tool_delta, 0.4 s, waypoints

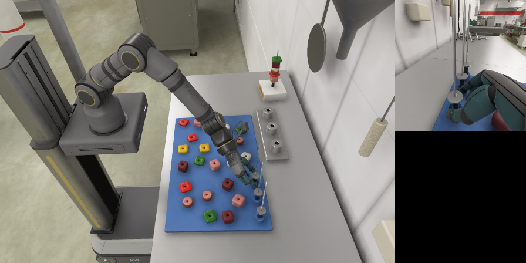R 129 736 508, 68 73 -9, -15 1 -99, 17, tips 13 19 105, 13 60 105, 5 37 62. Base. Camera 794, -5 71 70, 100 7 0

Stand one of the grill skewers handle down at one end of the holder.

R500500500500500500487t500509500i500491501m500500500 B500500500
